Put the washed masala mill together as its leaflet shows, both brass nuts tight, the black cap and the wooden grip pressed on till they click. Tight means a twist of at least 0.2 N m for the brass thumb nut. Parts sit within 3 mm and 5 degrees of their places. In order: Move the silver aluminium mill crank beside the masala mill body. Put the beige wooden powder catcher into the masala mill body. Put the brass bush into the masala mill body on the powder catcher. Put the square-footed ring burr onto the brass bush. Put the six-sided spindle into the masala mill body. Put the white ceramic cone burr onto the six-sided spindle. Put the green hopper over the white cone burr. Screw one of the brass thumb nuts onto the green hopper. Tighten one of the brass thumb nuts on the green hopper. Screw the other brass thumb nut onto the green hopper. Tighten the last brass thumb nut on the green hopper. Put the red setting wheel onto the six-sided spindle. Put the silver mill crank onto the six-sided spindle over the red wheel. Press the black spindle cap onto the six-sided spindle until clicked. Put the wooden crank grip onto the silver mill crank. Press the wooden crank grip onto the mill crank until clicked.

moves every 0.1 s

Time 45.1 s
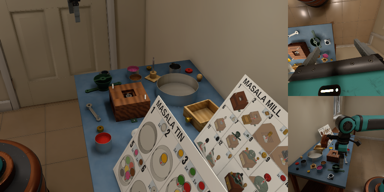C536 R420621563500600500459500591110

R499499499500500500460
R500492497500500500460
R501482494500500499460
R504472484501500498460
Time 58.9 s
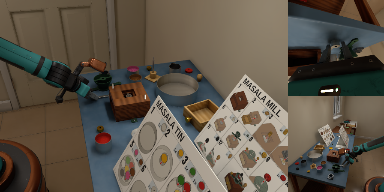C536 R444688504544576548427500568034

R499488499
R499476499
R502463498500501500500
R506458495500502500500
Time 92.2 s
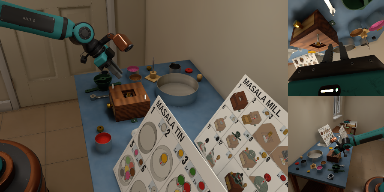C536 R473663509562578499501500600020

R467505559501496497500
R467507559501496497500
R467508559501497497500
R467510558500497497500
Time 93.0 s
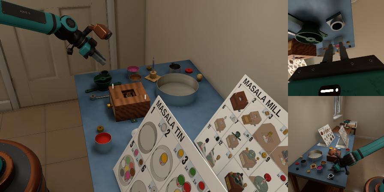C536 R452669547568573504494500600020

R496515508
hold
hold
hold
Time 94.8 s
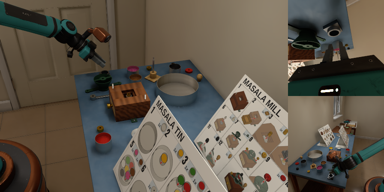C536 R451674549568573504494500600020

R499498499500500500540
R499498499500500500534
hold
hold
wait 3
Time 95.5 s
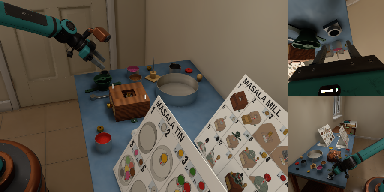C536 R451674549568573504494500600062

R500506500
R501517500
R502527500
R503530500
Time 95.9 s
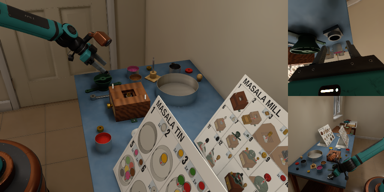C536 R452680549568573504494500600062

R502524500
R501512500
hold
hold
R499499499500500500460
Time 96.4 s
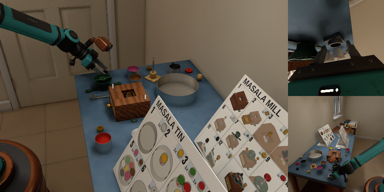C536 R452685549568573504494500600062

R499499499500500500460
R499499499500500500460
hold
R500499499
hold
R500499499500500500460
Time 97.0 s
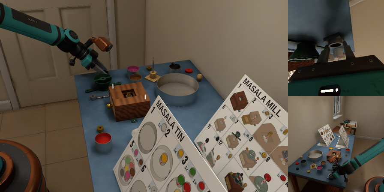C536 R452685549568573504494500600043

R499499499500500500490
R499499499500500500490
R499499499500500500490
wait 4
R499489500
R500477499
R504462495
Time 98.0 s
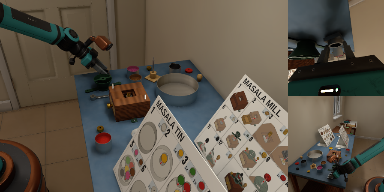C536 R452682549568573504494500600043

R510454488
R518453477
R524458466
R527467456
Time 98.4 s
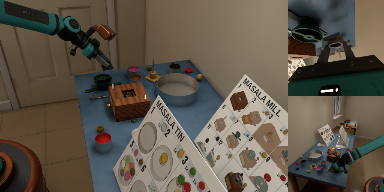C536 R458667543568574504494500600043

R527475449
R526481445500501499500
R526483443
R526485443500502499500
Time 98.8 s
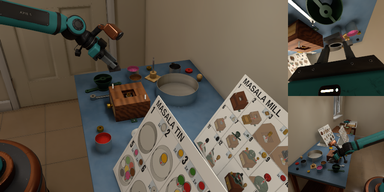C536 R467660524568573504494500600043

R527486443
R526488443499502499500
R525489442499502499500
R523492444499503499500
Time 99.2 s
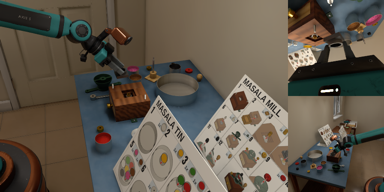C536 R477656504568573503496500600043

R521495447500503500500
R516502456
R512509467
R506516481
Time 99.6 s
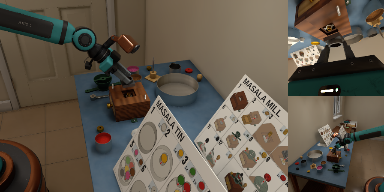C536 R484656488568573502498500600043

R502518491
R499513497
R498506499500501500500
hold
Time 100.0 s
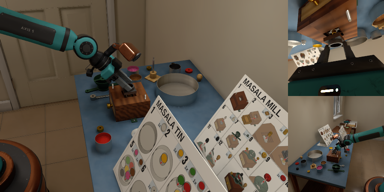C536 R484662485568573501498500600043

hold
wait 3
R499498501
hold
hold
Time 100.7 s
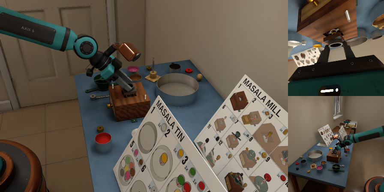C536 R484662486568573501499500600043

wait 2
R498500500500499499500
R498502500
R498504500
R499504500
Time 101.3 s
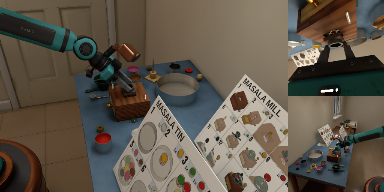C536 R484663486569573501498500600043

R499504500
R499503500
R499503500
R499503500
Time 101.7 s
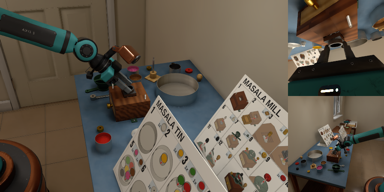C536 R484665486569573501498500600043

R499503500
R499504500
R499505500
R499505500
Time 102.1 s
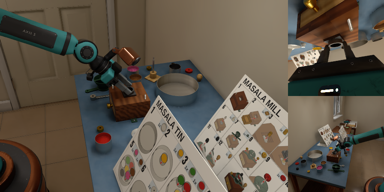C536 R484667486569573501498500600043

R499504500
R499502500
hold
hold
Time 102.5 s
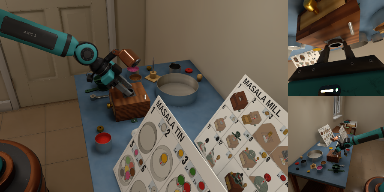C536 R484668486569573501498500600043

R499500500500500501511
hold
hold
hold
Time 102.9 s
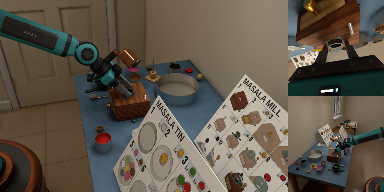C536 R484668486568573501498500600054

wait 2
R499488499
R499478500
R500469505500498499500
R503469513500497499500
